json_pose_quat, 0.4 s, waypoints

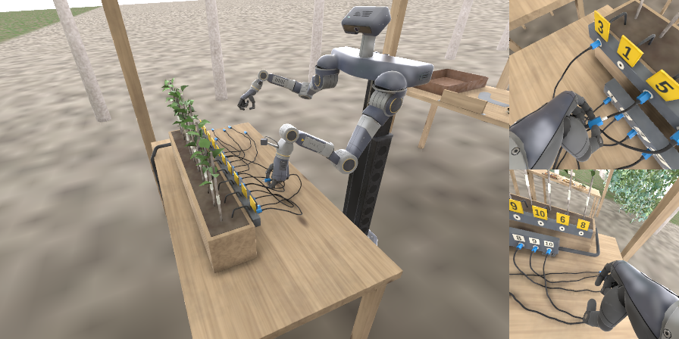R 424 -544 220, 10 28 -96, 94 -35 0, 16, tips 17 25 106, 17 69 107, 7 44 74, -10 40 66, -21 39 60. L 600 135 155, 27 -53 -81, -21 -85 48, 3, tips 18 -33 106, 18 -58 108, 7 -45 63, -10 -43 56, -22 -42 51. Base. Camera 1003 1019 854, -30 -78 -55, -92 39 -5
{"right": {"position": [0.424, -0.544, 0.220], "rotation": [0.086, -0.812, -0.565, -0.122], "gripper": 0.016, "thumb": [0.017, 0.025, 0.106], "index": [0.017, 0.069, 0.107], "middle": [0.007, 0.044, 0.074], "ring": [-0.010, 0.040, 0.066], "little": [-0.021, 0.039, 0.060]}, "left": {"position": [0.600, 0.135, 0.155], "rotation": [0.266, 0.948, -0.067, 0.159], "gripper": 0.003, "thumb": [0.018, -0.033, 0.106], "index": [0.018, -0.058, 0.108], "middle": [0.007, -0.045, 0.063], "ring": [-0.010, -0.043, 0.056], "little": [-0.022, -0.042, 0.051]}, "base": [0.000, 0.000, 0.000]}

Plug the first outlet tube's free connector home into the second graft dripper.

{"right": {"position": [0.423, -0.544, 0.220], "index": [0.017, 0.069, 0.108]}, "left": {"position": [0.652, 0.196, 0.152], "rotation": [0.267, 0.950, 0.032, 0.157], "gripper": 0.000, "thumb": [0.018, -0.040, 0.103], "index": [0.019, -0.052, 0.105], "little": [-0.021, -0.042, 0.051]}}
